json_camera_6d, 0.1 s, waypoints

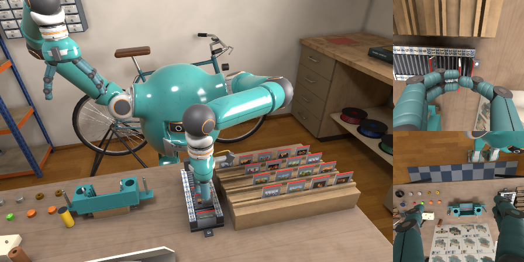R -341 -112 703, 6 83 55, 98 -14 10, 126, tips 0 -75 146, 12 74 147, -12 74 147. L 18 172 662, 6 83 55, 16 54 -83, 0, tips 0 8 129, 12 -6 130, -12 -6 130. Base. Camera 598, -6 -83 -55
{"right": {"position": [-0.341, -0.112, 0.703], "rotation": [-0.166, -0.535, 0.829, 0.984, -0.143, 0.105], "gripper": 0.126, "thumb": [0.000, -0.075, 0.146], "index": [0.012, 0.074, 0.147], "middle": [-0.012, 0.074, 0.147]}, "left": {"position": [0.018, 0.172, 0.662], "rotation": [0.985, -0.135, 0.103, 0.161, 0.539, -0.827], "gripper": 0.000, "thumb": [0.000, 0.008, 0.129], "index": [0.012, -0.006, 0.130], "middle": [-0.012, -0.006, 0.130]}, "base": [0.000, 0.000, 0.000]}

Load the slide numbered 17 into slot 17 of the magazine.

{"right": {"position": [-0.341, -0.112, 0.703], "rotation": [-0.166, -0.535, 0.828, 0.984, -0.143, 0.105], "gripper": 0.126, "thumb": [0.000, -0.075, 0.146], "index": [0.012, 0.074, 0.147], "middle": [-0.012, 0.074, 0.147]}, "left": {"position": [0.018, 0.174, 0.664], "rotation": [0.986, -0.131, 0.106, 0.161, 0.538, -0.828], "gripper": 0.000, "thumb": [0.000, -0.001, 0.122], "index": [0.012, 0.001, 0.125], "middle": [-0.012, 0.002, 0.126]}, "base": [0.000, 0.000, 0.000]}
